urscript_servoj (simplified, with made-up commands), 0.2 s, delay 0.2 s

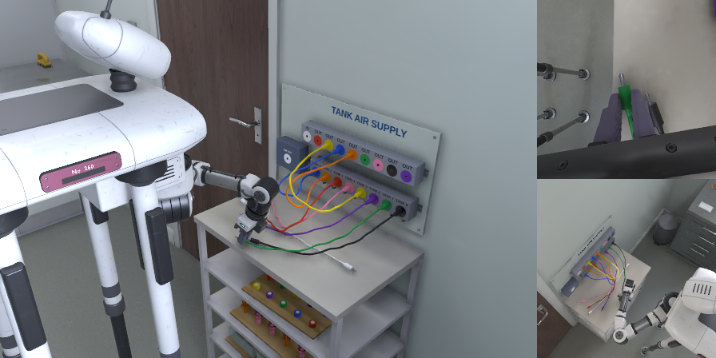R joints -70 79 102 138 -71 -113 -173, 533 79 25, -9 38 -92, 97 23 1, 13. Torso joints 654. Base. Camera -256 -932 924, 59 66 -47, 75 -66 0
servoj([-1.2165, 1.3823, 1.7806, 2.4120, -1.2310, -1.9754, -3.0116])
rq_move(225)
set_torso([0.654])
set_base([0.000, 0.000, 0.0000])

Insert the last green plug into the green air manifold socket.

servoj([-1.0502, 1.5166, 1.6422, 2.4201, -1.4042, -1.9615, -2.9651])
rq_move(255)
set_torso([0.655])
